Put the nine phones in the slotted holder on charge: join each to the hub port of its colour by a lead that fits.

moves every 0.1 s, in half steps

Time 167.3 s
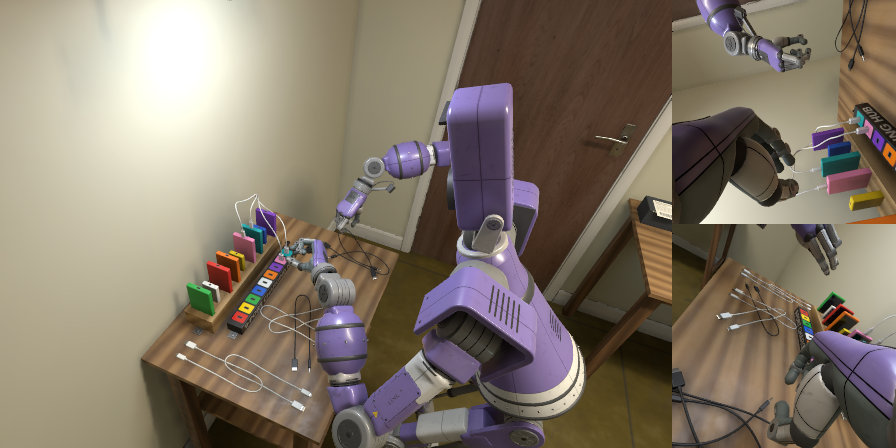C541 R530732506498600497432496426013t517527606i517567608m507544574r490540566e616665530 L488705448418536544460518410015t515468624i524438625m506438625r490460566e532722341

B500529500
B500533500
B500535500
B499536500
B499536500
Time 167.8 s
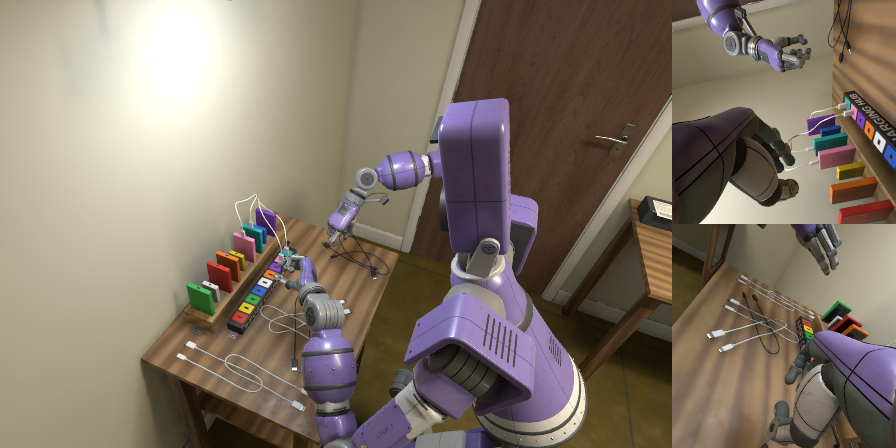C541 R523732489498600497432497426013t517527606i517567608m507544574r490540566e610665515 L481705431418536544460518410015t515468624i524438625m506438625r490460566e525722326

B500533500
B500530501
B500526501
B500520500
B500514500
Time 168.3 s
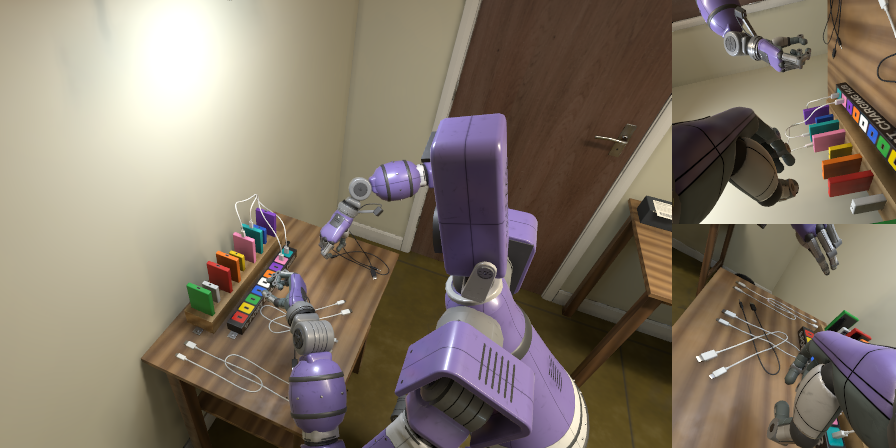C541 R518732477498600498432497426013t517527606i517567608m507544574r490540566e604665501 L476705419418536544460518410015t515468624i524438625m506438625r490460566e520721312

hold
hold
hold
hold
hold
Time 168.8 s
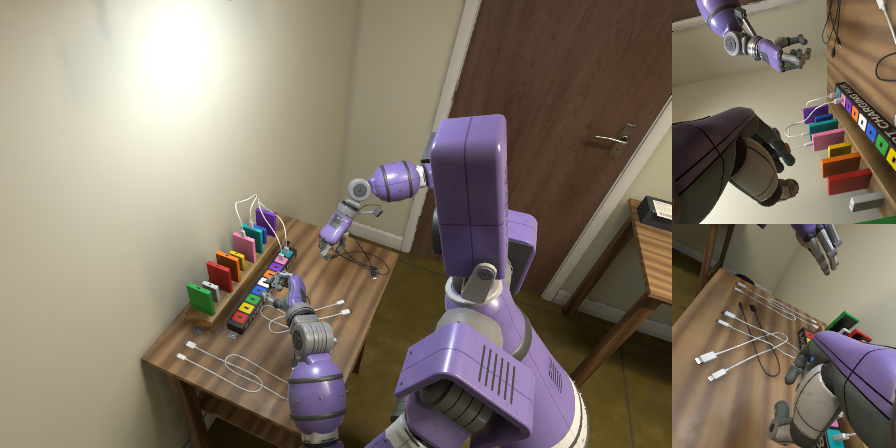C541 R518732476498600497433497426013t517527606i517567608m507544574r490540566e603665500 L476705418418536543460518410015t515468624i524438625m506438625r490460566e519721311

hold
hold
hold
R500500492500490500500 L497504482494502502500t500502500i500498500m500498500
R500502484500478500500 L495510462488504503500
R499504473500464500500 L491514438479504506500
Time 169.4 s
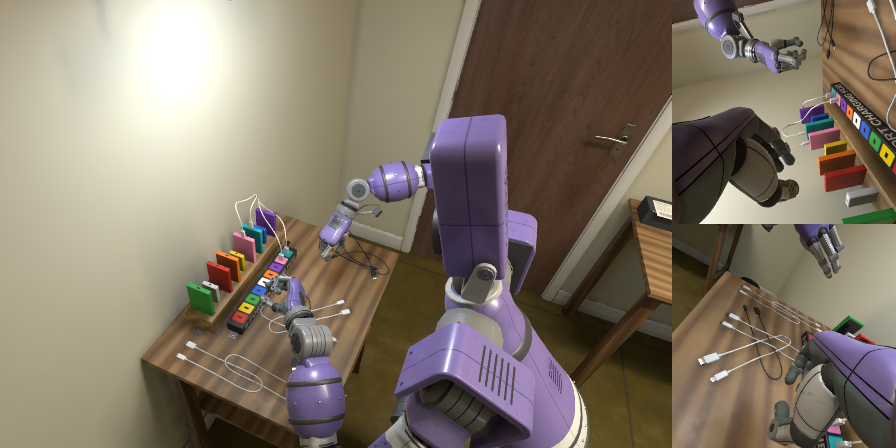C541 R518732475498600497438497422013t517527606i517567608m507544574r490540566e602665500 L475706415418537543459514410018t515470624i524437625m506436625r490460566e518719307

R499506467500452500500 L490520422473506506500
R500506463500444500500 L489522408469508507500
R501506460500440500500 L488524399467510507500
R501506458500440500500e438506493 L487526394463510510500
R500506456500440500500e439504490 L485526396463510508500
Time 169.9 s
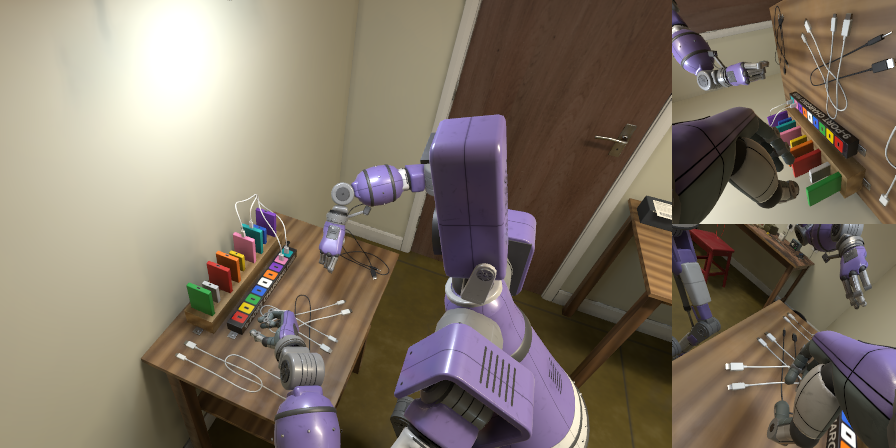C541 R518734465499600496481496402013t517527606i517567608m507544574r490540566e589667499 L473712391418542538453486413019t515470624i524436625m506436625r490460566e517699282

R500506456500438500500e436504487 L485528394463508508500
R500506456500438500500e437508484 L485526396465508508500
R501506458500440500500e437504482 L489526401467508507500
R499506459502442499500 L490522413471508506500
R499506459502440499500 L491518430477506506500
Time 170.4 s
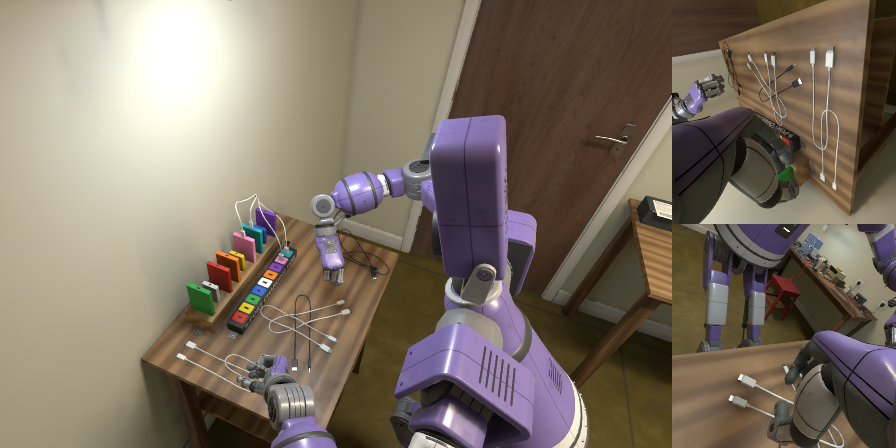C541 R518735454501600497534497406013t517527606i517567608m507544574r490540566e574668495 L470718365417547531449458425019t515470624i524436625m506436625r490460566e523674267

R501506458500440500500 L494514450483504505500
R501506458500440500500 L497508474490502501500
R501506458500440500500e439500467 L499502490
R501506458500440500500e440498465
R501506458500440500500e442500462
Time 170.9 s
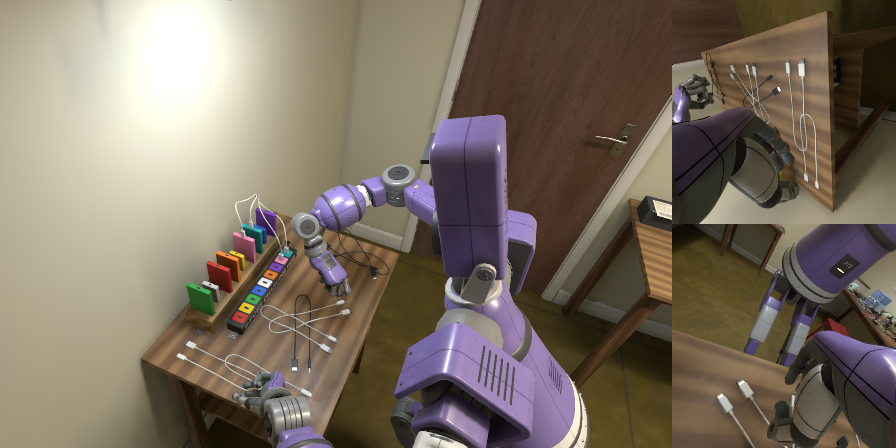C541 R518737444502600497578497437013t517527606i517567608m507544574r490540566e558670487 L469720358417548529448451430019t515470624i524436625m506436625r490460566e526668264

R501506458500440500500e445502461
R501504458502438499500
R499502461502440499500
R499504461500440500500
R501504460500440500500
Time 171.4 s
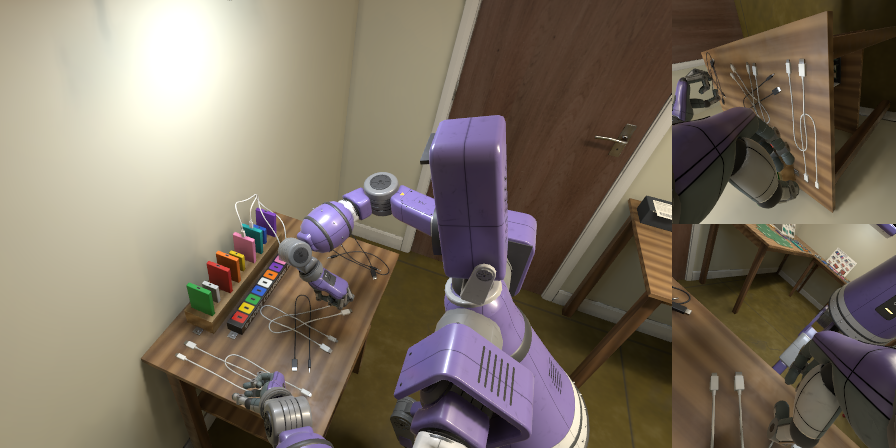C541 R519738433503600499599497486013t517527606i517567608m507544574r490540566e546670476 L469720358417548529448452430019t515470624i524436625m506436625r490460566e526668264

R501504460500440500500e458496454
R501504458500438500500e454480448
R501504458500438500500e456472446
R501504458500440500500e460480447
R501504460500442500500e468490451
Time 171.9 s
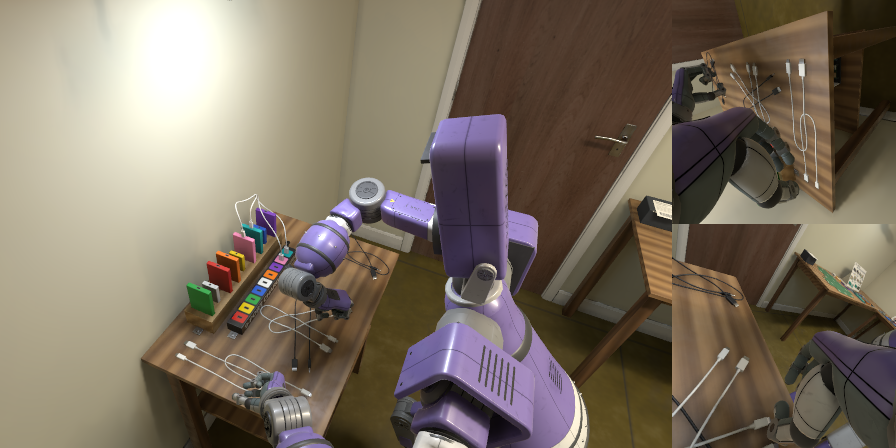C541 R519739423503600501592497539013t517527606i517567608m507544574r490540566e535667464 L469720358417548529448452430019t515470624i524436625m506436625r490460566e526668264

R501506460500440500500
R501510458500440500500
R501528458500442500500
R501548458500448500500
R500556465500460500500
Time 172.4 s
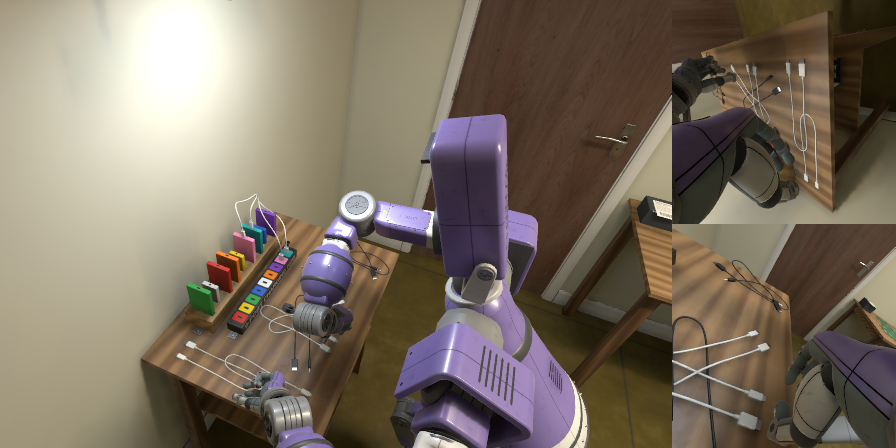C541 R519744413503600503561496579013t517527606i517567608m507544574r490540566e529669451 L469720358417548529448452430019t515470624i524436625m506436625r490460566e526668264

R501548475500474500500e487520462
R501528487499488502500e495510483
Re498502494
R500500500500500500500
hold
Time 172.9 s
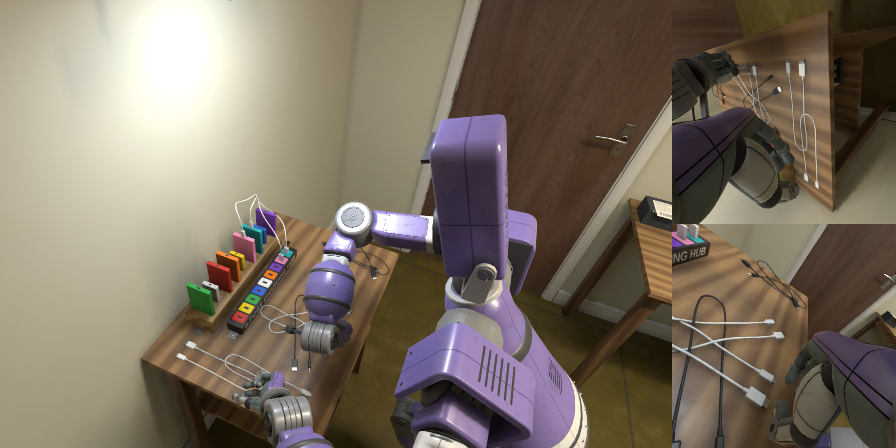C541 R519751409502600503551497586013t517527606i517567608m507544574r490540566e527672446 L469720358417548529448452430019t515470624i524436625m506436625r490460566e526668264

hold
R493520506
R488538510
R486546510
R487540506
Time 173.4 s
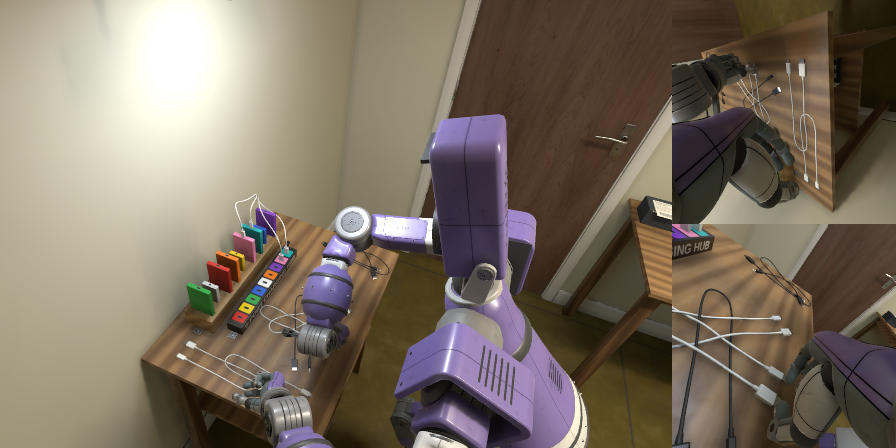C541 R517757411502600503551496586013t517527606i517567608m507544574r490540566e528676445 L469720358417548529448452430019t515470624i524436625m506436625r490460566e526668264

R489530497
R490518488
R492514488
R496512493e503516495
R497508497
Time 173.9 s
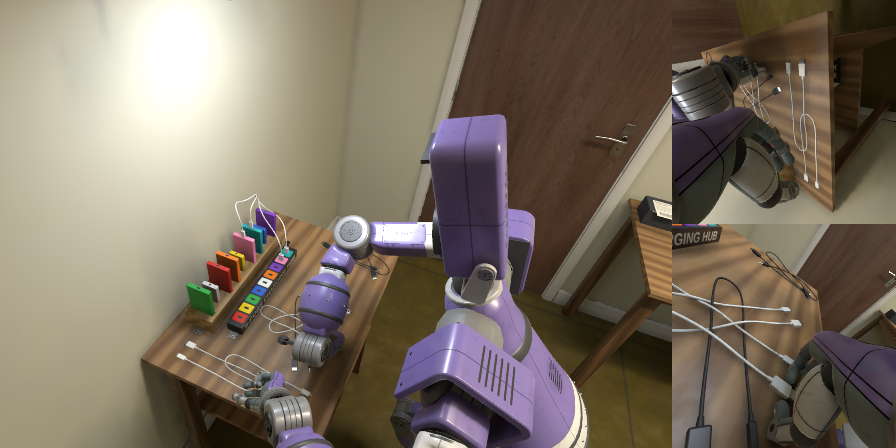C541 R515762409502600503551496586013t517527606i517567608m507544574r490540566e528680442 L469720358417548529448452430019t515470624i524436625m506436625r490460566e526668264

hold
hold
Rt500499501
Rt500502501i500497500
R500504500t500504500i500495500
R502506499i501495500
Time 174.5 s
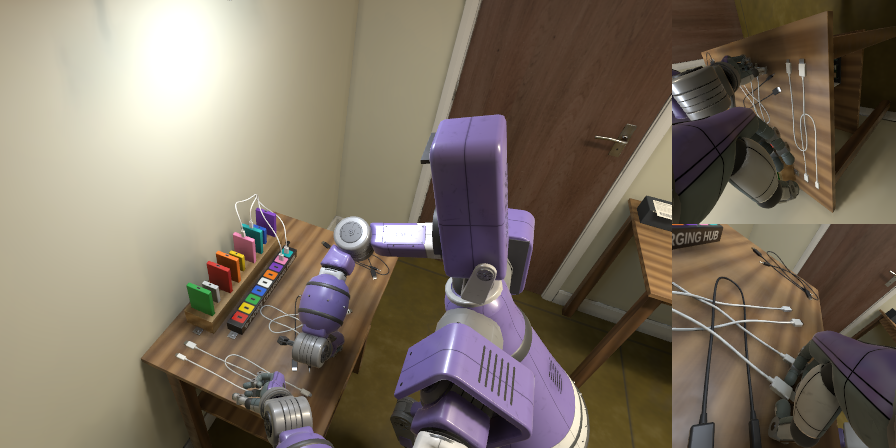C541 R515763409502600503551496586009t517530606i518563608m507544574r490540566e528681442 L469720358417548529448452430019t515470624i524436625m506436625r490460566e526668264

R502508501t501503500i501495500
Ri501495500
R500508500t500502501
Rt501500500i500499499
R500510500t501505498i501495497m500500498r500500498
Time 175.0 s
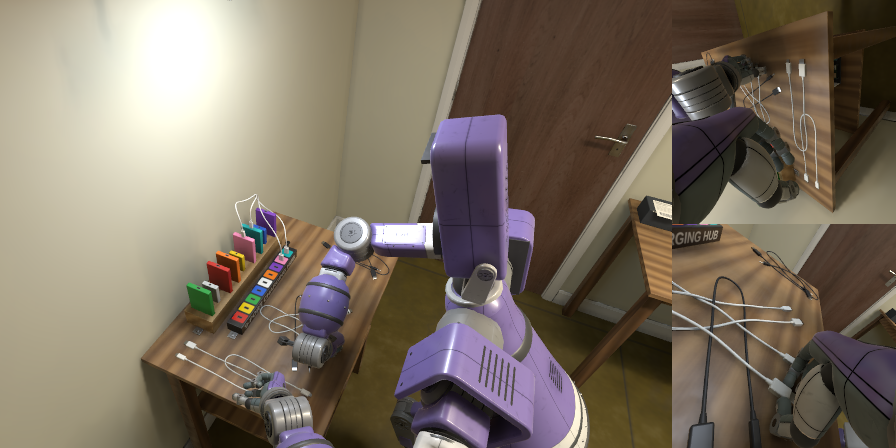C541 R515763409502600503551496586006t517532605i519560607m507544574r490540566e528681442 L469720358417548529448452430019t515470624i524436625m506436625r490460566e526668264

Rt501509496i501491495m500500497r500500497
Rt502510496i502490495m500500497
Rt502510496i502488495m500500497r500500497
Rm500500497r500500497
Rm500500497
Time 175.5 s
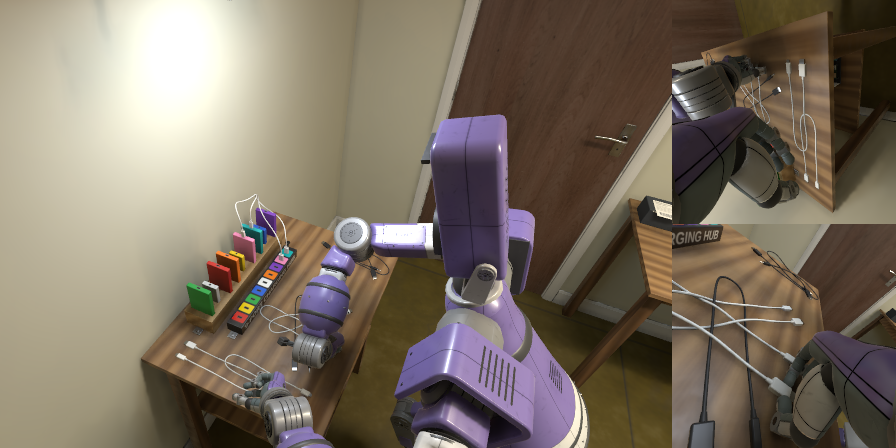C541 R515763409502600503551496586004t517533605i519560607m507544569r490540561e528681442 L469720358417548529448452430019t515470624i524436625m506436625r490460566e526668264

Rm500500497r500500497
hold
R502506501t502511495i502487494m500500497r500501497
R502492501t502513494i502486493m500500497
R501476502500502500500i503485492r500501498
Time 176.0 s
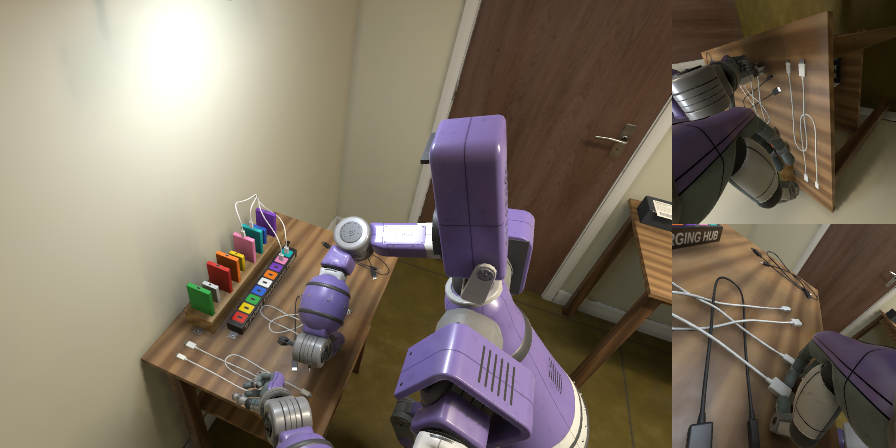C541 R515762409502600503551496586004t518533606i518560608m507544564r490541557e528681442 L469720358417548529448452430019t515470624i524436625m506436625r490460566e526668264

R499464502500510500500t502513493m500501498r500501499
R497460503500520500500r500501499 L500500500
R495462504500532500500r500501499
R493466504500544500500
R491466505500556500500
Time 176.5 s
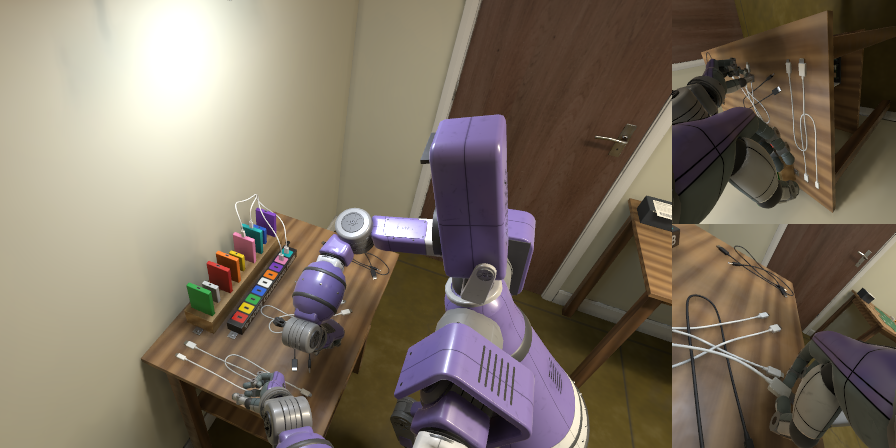C541 R514752409502600503572497570005t518533606i518560608m507545563r490543556e528677446 L469720358417548529448452430019t515470624i524436625m506436625r490460566e526668264

R489464505500560500500e506490521
R489462505500562500500e507486525
R489462505500562500500e508484527
R489462505498562501500
R490462507498562501500
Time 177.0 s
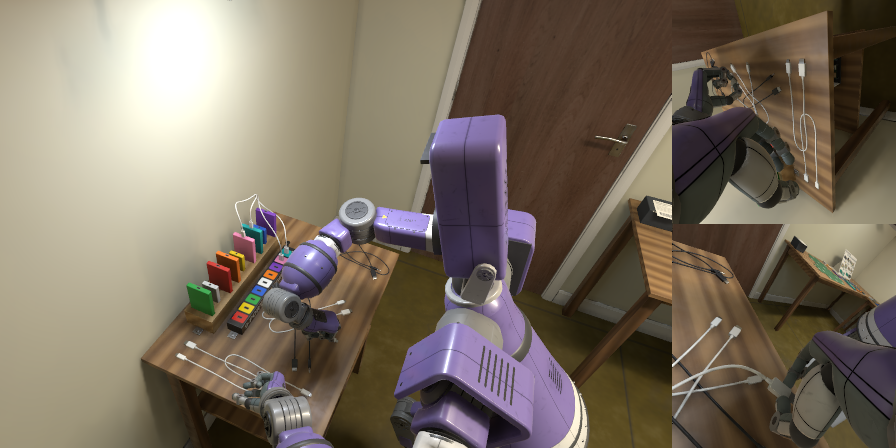C541 R511742411503600501598497522005t518533606i518560608m507545563r490543556e530674452 L469720358417548529448452430019t515470624i524436625m506436625r490460566e526668264

R491462507498560501500
R491462505498560501500
R489462505496562501500e523486544
R491462507495562504500e526482549
R491462507493560506500
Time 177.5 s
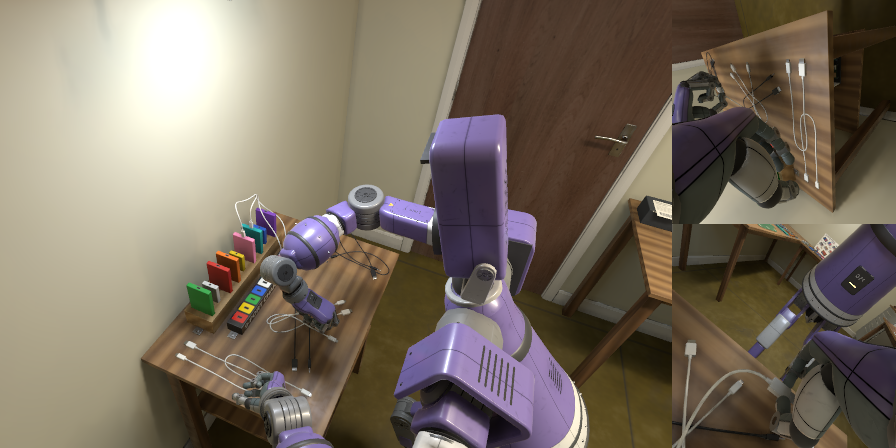C541 R509733412500600497595499468005t518533606i518560608m507545563r490543556e536671463 L469720358417548529448452430019t515470624i524436625m506436625r490460566e526668264

R491462507493560510500
R493464506491558511500t501514492r500501500
R493464506489558513500e552486560
R493464506487558514500e556484559
R493462506488560516500e559484556
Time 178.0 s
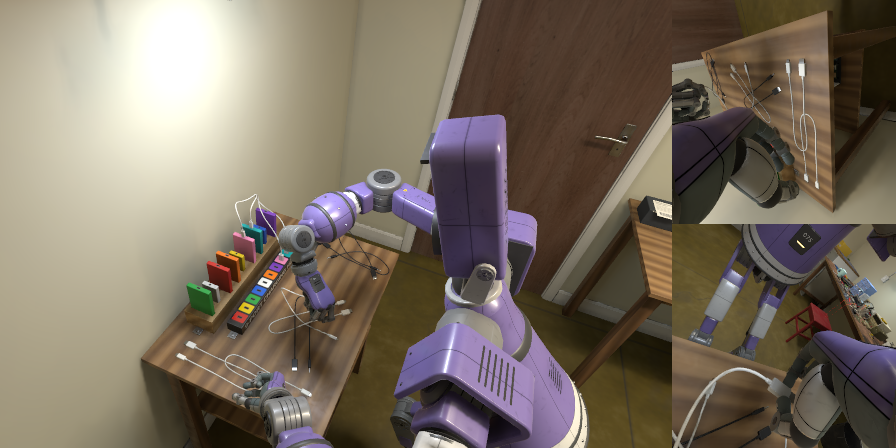C541 R506723413486599492566503425005t517533606i518560608m507545563r490544556e547668478 L469720358417548529448452430019t515470624i524436625m506436625r490460566e526668264

R495464505490558515500e562488551
R493462506490560515500e563486547
R493460506488558516500e561486541
R493452506487556520500e563478538
R496430509485548527500e571472538
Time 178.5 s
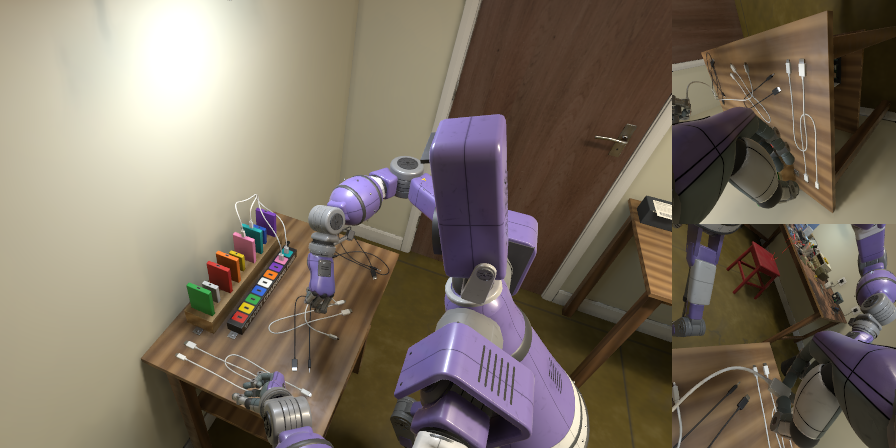C541 R504712415467594494521501402005t517533606i518560608m507545563r490544556e563664490 L469720358417548529448452430019t515470624i524436625m506436625r490460566e526668264

R498408515484540533500e574468533
R502392520487526537500e572468528
R503388520490510538500e569474524
R504384522493498541500e561480516
R505384524495490541500e556484513
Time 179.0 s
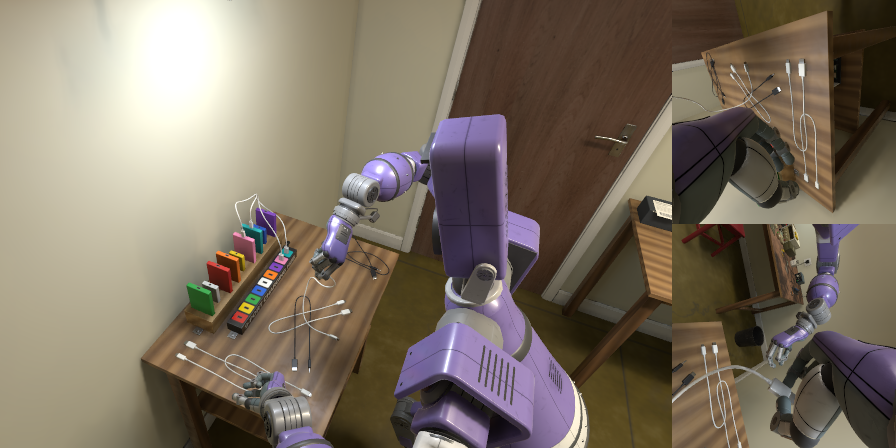C541 R503683420436577492508495400005t517533606i518560608m507545563r490544556e581656497 L469720358417548529448452430019t515470624i524436625m506436625r490460566e526668264

R506384527497486540500e548490509
R506386529496486538500e543490507
R510390535496486537500
R512392542495484535500
R515394554495482533500
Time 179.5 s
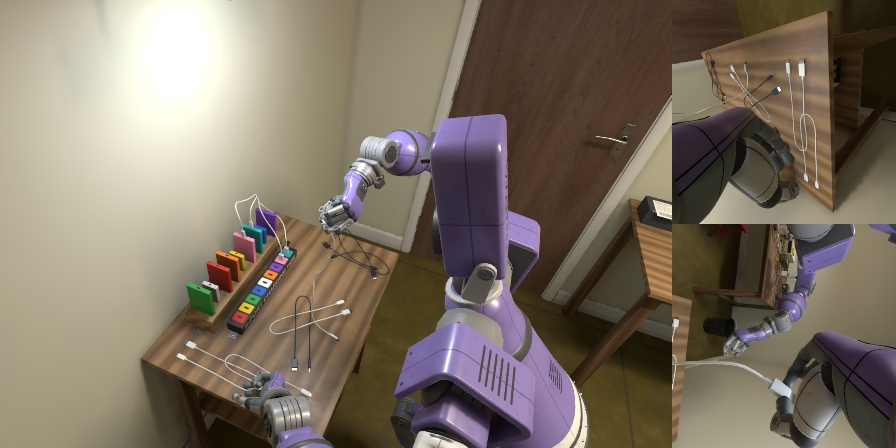C541 R505654428417552479522496403005t517533606i518560608m507545563r490544556e593655499 L469720358417548529448452430019t515470624i524436625m506436625r490460566e526668264

R517396562496482530500
R519402569495482526500e524498504
R521410575496482522500e517494501
R525414580495482520500
R528420586495482518500
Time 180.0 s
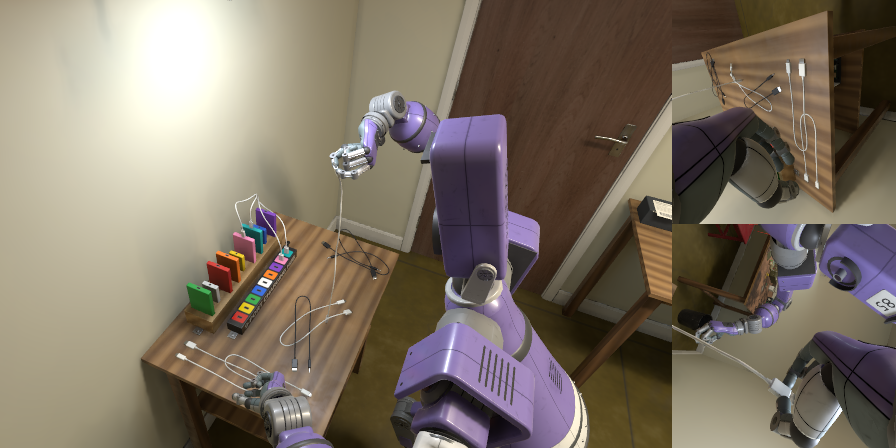C541 R510629447413532463538498408005t517533606i518560608m507545563r490544556e598654499 L469720358417548529448452430019t515470624i524436625m506436625r490460566e526668264

R526430586496482514500
R525436582497484511500
R520450565498488507500
R515464548499492504500e470496498
R505484526
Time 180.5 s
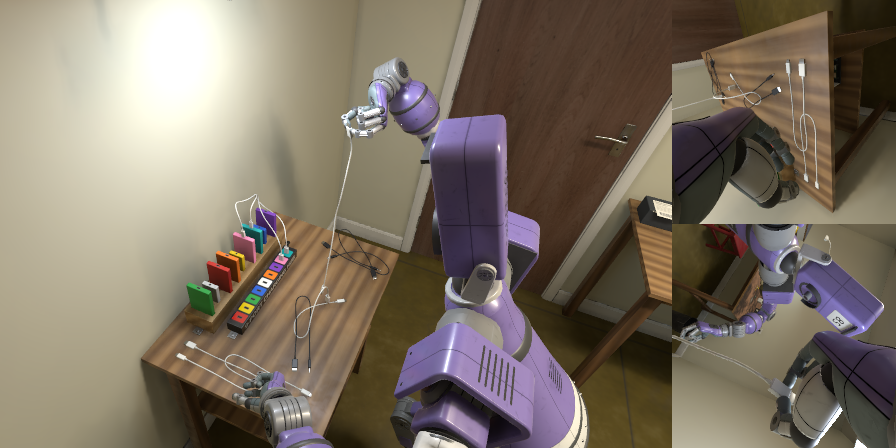C541 R516615463415524453549500413005t517533606i518560608m507545563r490544556e593653499 L469720358417548529448452430019t515470624i524436625m506436625r490460566e526668264

R500496508500498500500
R498500501
hold
hold
hold
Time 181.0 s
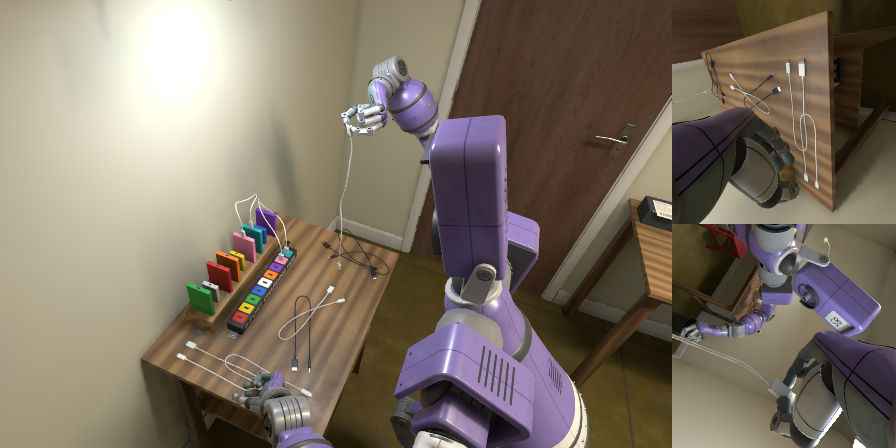C541 R516615464415524452549500413005t517533606i518560608m507545563r490544556e591653499 L469720358417548529448452430019t515470624i524436625m506436625r490460566e526668264

hold
hold
hold
hold
hold
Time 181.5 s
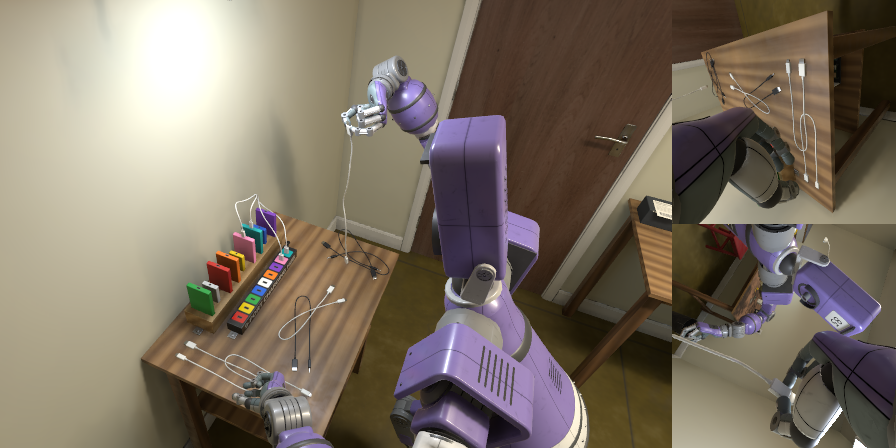C541 R516615464415524452549500413005t517533606i518560608m507545563r490544556e591653499 L469720358417548529448452430019t515470624i524436625m506436625r490460566e526668264

B500499500
B500495500
B500490500
B500483500
B500477500
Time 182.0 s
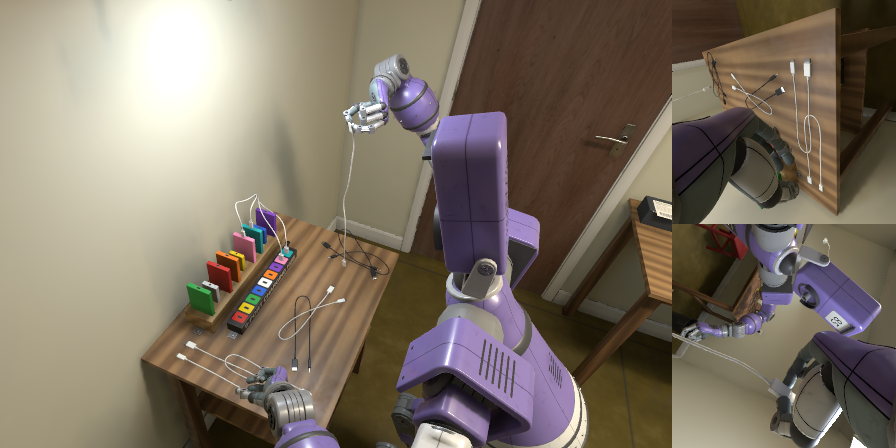C541 R518615468415524452549500413005t517533606i518560608m507545563r490544556e592653502 L471720363417548529448452430019t515470624i524436625m506436625r490460566e527668268

B501471500
B501468499
B501465499
B500463499
B500463500
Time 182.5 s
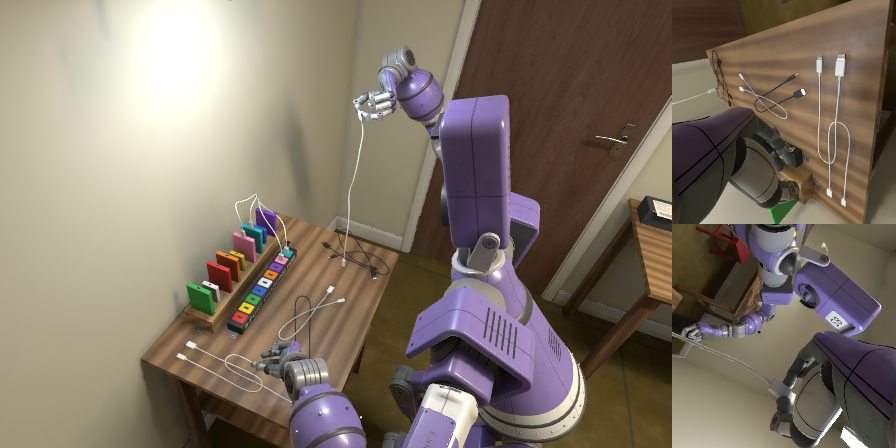C541 R524615484415524452549500413005t517533606i518560608m507545563r490544556e599653517 L477720379417548529448452430019t515470624i524436625m506436625r490460566e533668283

B500463500
B501464500
B501467499
B501471499
B500476500
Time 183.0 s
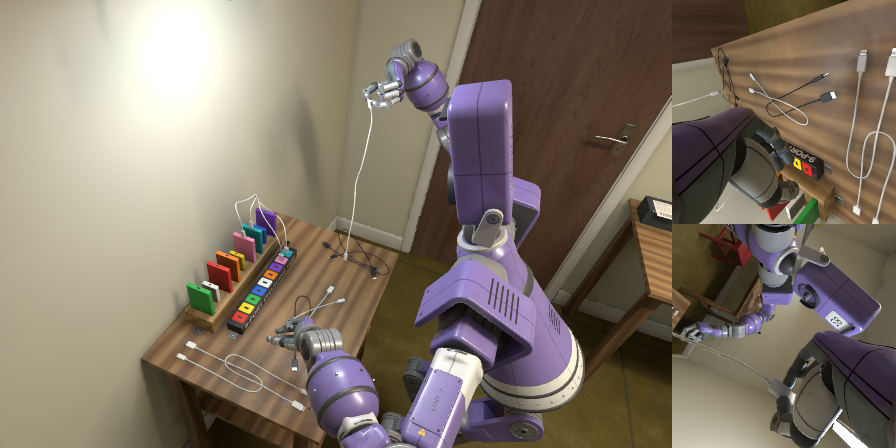C541 R531615500415524453549499413005t517533606i518560608m507545563r490544556e606653534 L483720395417548529448451430019t515470624i524436625m506436625r490460566e539668300

B500481500
B500487500
B500493500
hold
hold
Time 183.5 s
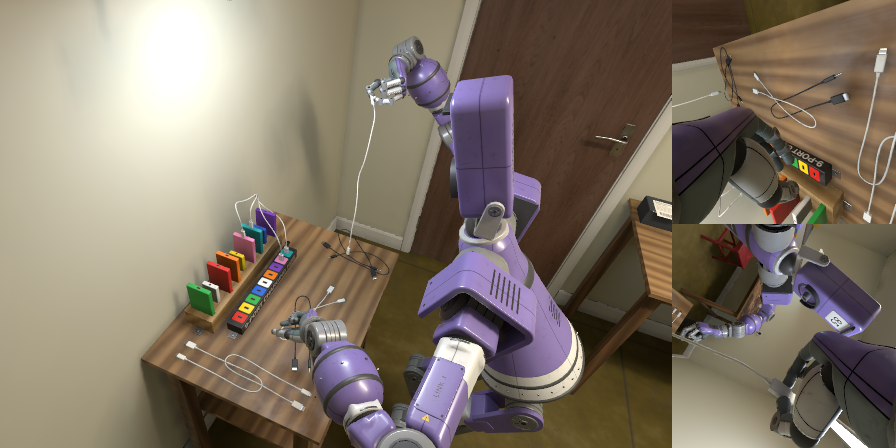C541 R532615504415524453549500413005t517533606i518560608m507545563r490544556e608653539 L485720399417548529448452430019t515470624i524436625m506436625r490460566e542668305

hold
hold
hold
hold
hold
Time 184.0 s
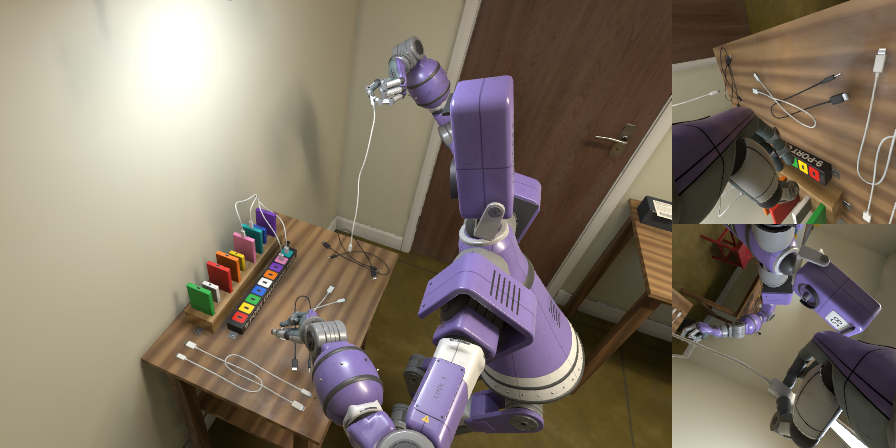C541 R532615504415524453549500413005t517533606i518560608m507545563r490544556e608653539 L485720399417548529448452430019t515470624i524436625m506436625r490460566e542668305

hold
hold
hold
hold
hold
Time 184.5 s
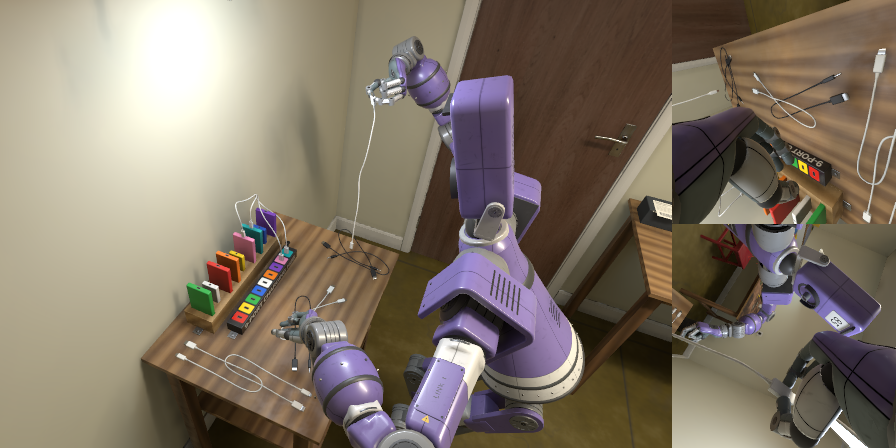C541 R532615504415524453549500413005t517533606i518560608m507545563r490544556e608653539 L485720399417548529448452430019t515470624i524436625m506436625r490460566e542668305

hold
hold
Rt500514492
hold
hold
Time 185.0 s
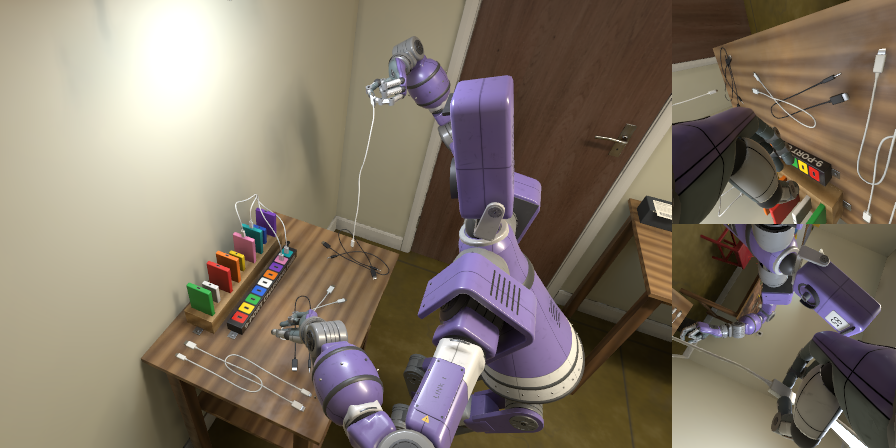C541 R532615504415524453549500413005t516533606i518560608m507545563r490544556e608653539 L485720399417548529448452430019t515470624i524436625m506436625r490460566e542668305

hold
hold
hold
hold
hold
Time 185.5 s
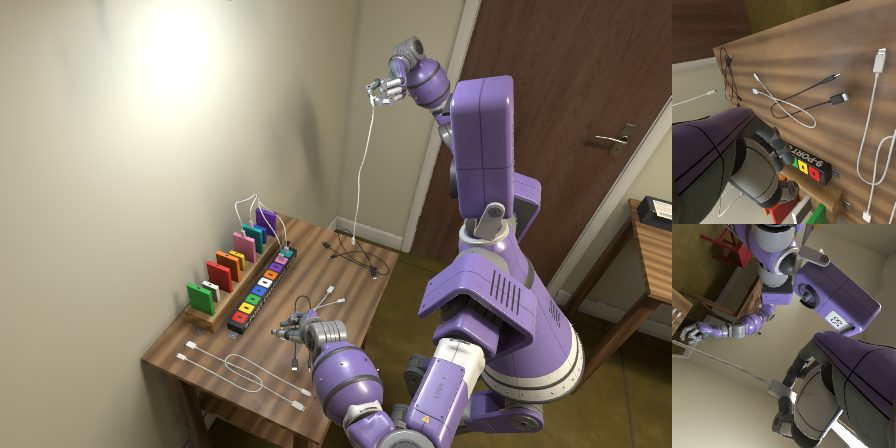C541 R532615504415524453549500413005t516533606i518560608m507545563r490544556e608653539 L485720399417548529448452430019t515470624i524436625m506436625r490460566e542668305

hold
hold
hold
hold
hold
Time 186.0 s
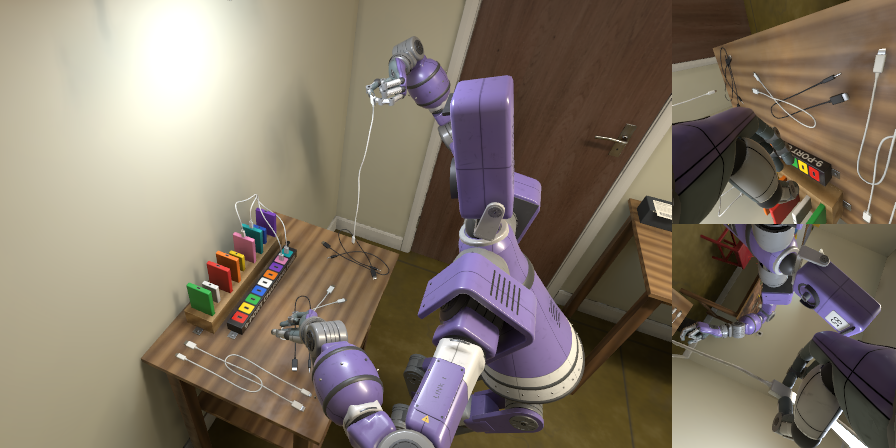C541 R532615504415524453549500413005t516533606i518560608m507545563r490544556e608653539 L485720399417548529448452430019t515470624i524436625m506436625r490460566e542668305

hold
hold
hold
hold
hold
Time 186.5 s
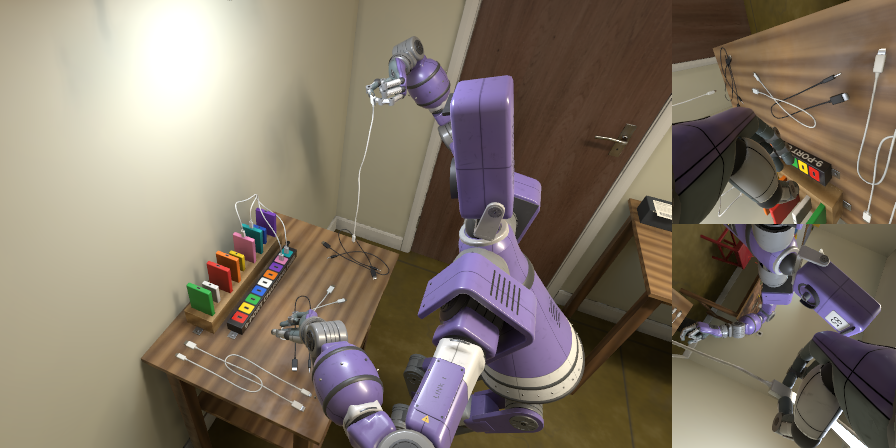C541 R532615504415524453549500413005t516533606i518560608m507545563r490544556e608653539 L485720399417548529448452430019t515470624i524436625m506436625r490460566e542668305

hold
hold
hold
hold
hold
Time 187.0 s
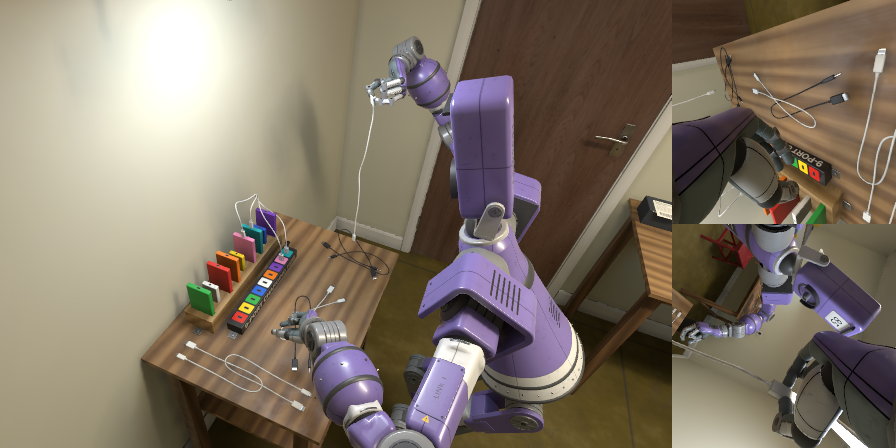C541 R532615504415524453549500413005t516533606i518560608m507545563r490544556e608653539 L485720399417548529448452430019t515470624i524436625m506436625r490460566e542668305

Rt503513492
hold
hold
hold
hold
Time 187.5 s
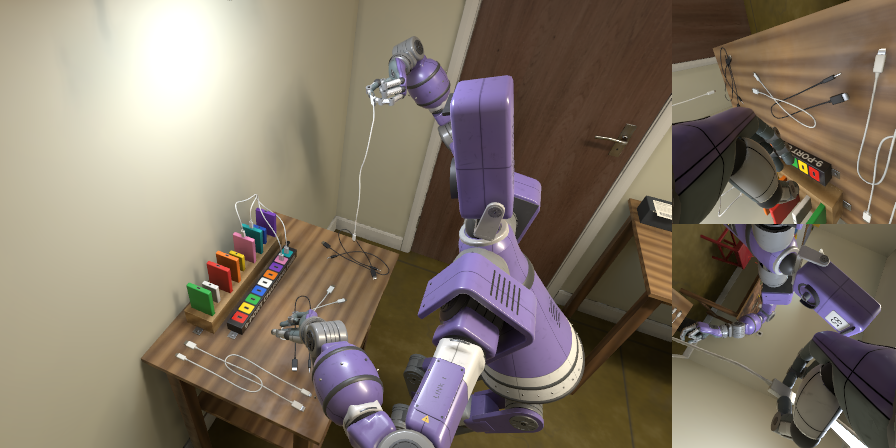C541 R532615504415524453549500413005t517533606i518560608m507545563r490544556e608653539 L485720399417548529448452430019t515470624i524436625m506436625r490460566e542668305

R498520494
R497544488501500498500e507530502
R494564485503500495500e505544503
R493572481502500493500e513542503
R492576471502498493500
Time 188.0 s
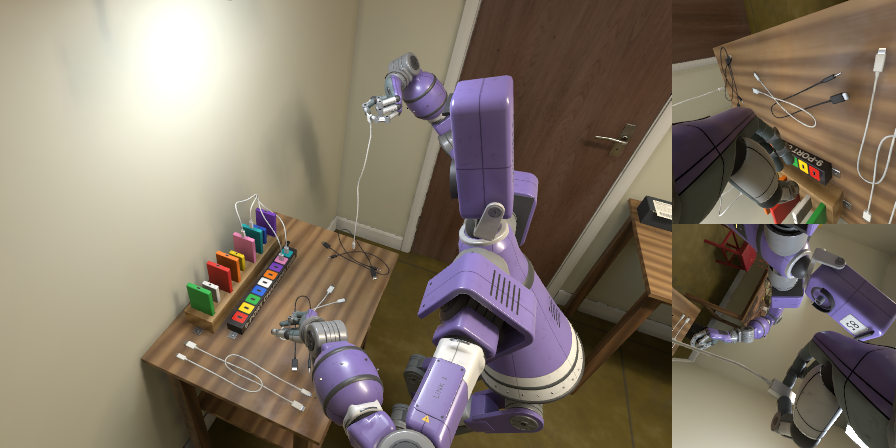C541 R531628501416527453549499413005t517533606i518560608m507545563r490544556e610660540 L485720399417548529448452430019t515470624i524436625m506436625r490460566e542668305

R490582463504500491500
R488580456506500490500
R486578452507500488500
R488578451506500486500
R492578450506502486500e510510499
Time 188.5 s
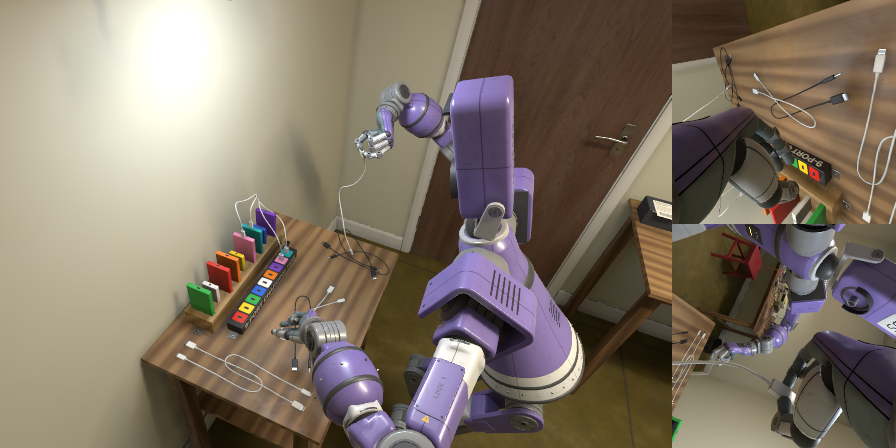C541 R528649489419538455548499412005t517533606i518560608m507545563r490544556e614666540 L485720399417548529448452430019t515470624i524436625m506436625r490460566e542668305

R497582447508504483500e515506500
R503584443507506481500
R508586442509510479500
R512584440510512476500
R514588440511512474500
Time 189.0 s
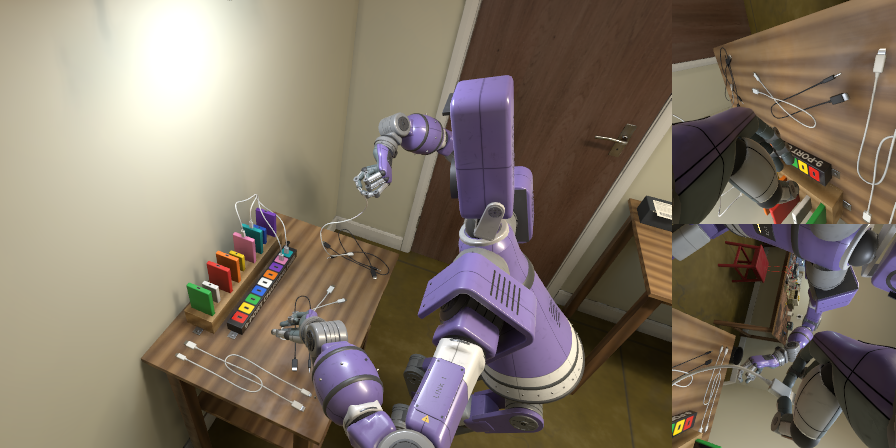C541 R530671475425555465541498409005t517533606i518560608m507545563r490544556e617668540 L485720399417548529448452430019t515470624i524436625m506436625r490460566e542668305

R512590439509514473500 L501500502
R504592441508518469500e475508499 L506504515500506508500
R493592446509522466500 L514510529499512517500
R479590454508526462500 L523516545495520528500
R466590462505532459500 L527520561496524537500
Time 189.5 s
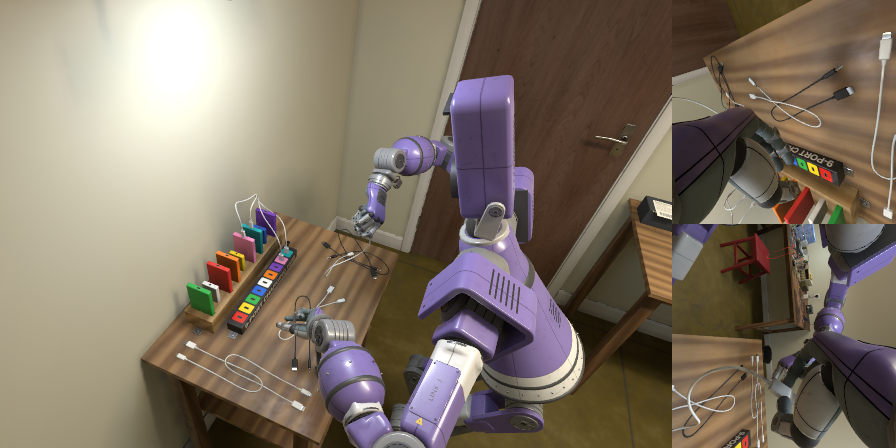C541 R529696462439577482522495403005t517533606i518560608m507545563r490544556e608672539 L488722406414536536448443436019t515470624i524436625m506436625r490460566e540673307

R454586469505536457500 L533522572495530543500
R445582476507536459500 L536524577495532547500
R438578486509534458500e406512468 L536524577493532548500
R432576496515532456500 L537524579495532547500
R430568509522524461500 L532522578495532547500
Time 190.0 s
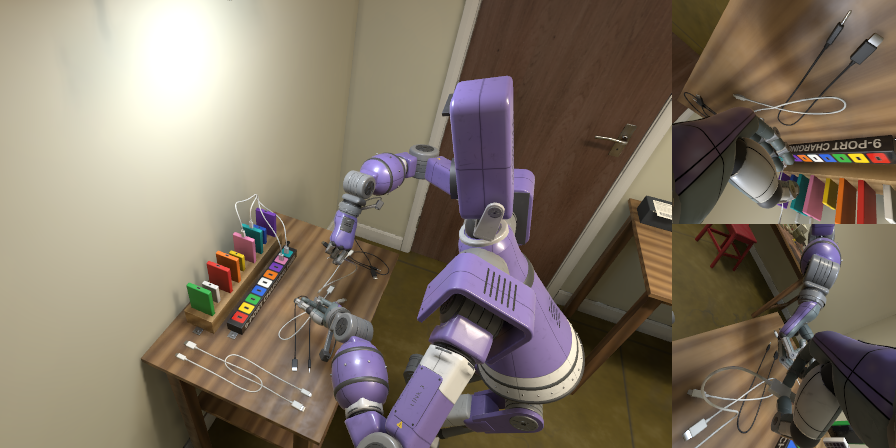C541 R515717458471596504492502400005t517533606i518560608m507545563r490544556e585676532 L497726427419504559461421452019t515470624i524436625m506436625r490460566e539696316

R428560516525518462500 L532522578495534549500
R428556524529512463500 L532524578493534550500
R429548528530506467500 L532522578495532547500
R441540527527504472500 L529520575493530543500
R456528521521502479500 L525518566494528539500
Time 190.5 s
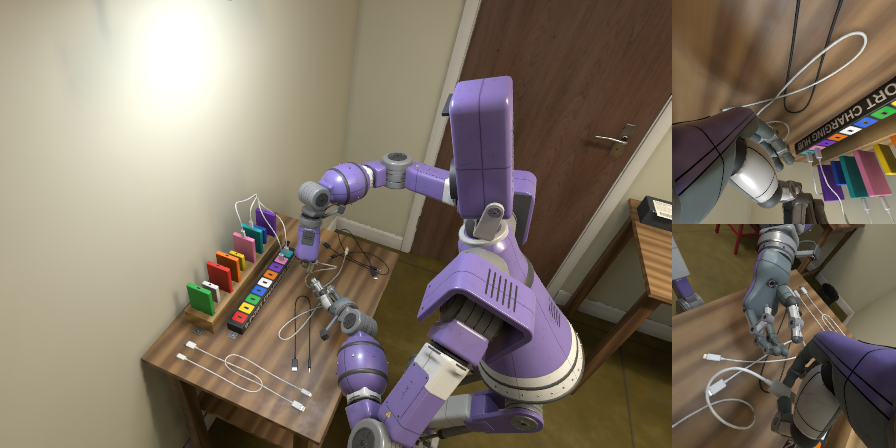C541 R500730465501596529488529405005t517533606i518560608m507545563r490544556e562676516 L506731448443479579486407465019t515470624i524436625m506436625r490460566e539711329

R475516513511502489500 L521516554497522532500
L517512539498516523500
L510506522497510513500
hold
hold
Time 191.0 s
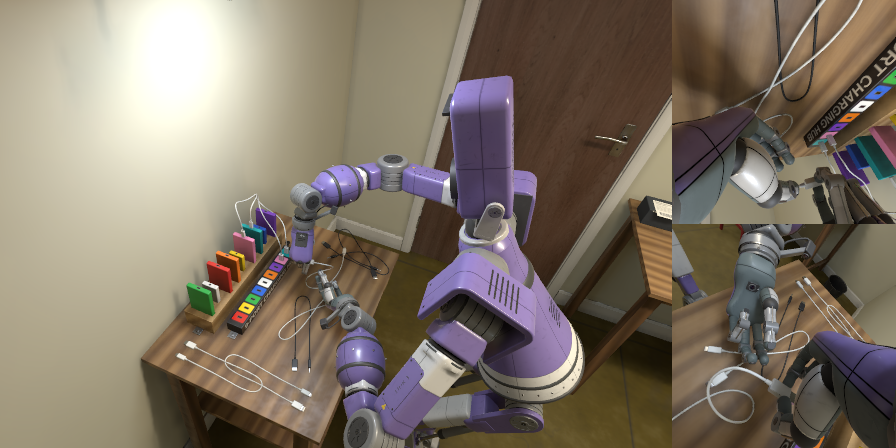C541 R498731467504595532489532406005t517533606i518560608m507545563r490544556e558675511 L509733455455473585497405468019t515470624i524436625m506436625r490460566e537715335

hold
hold
L489494513500504494500
L476488525503508489500
L469486531504508491500
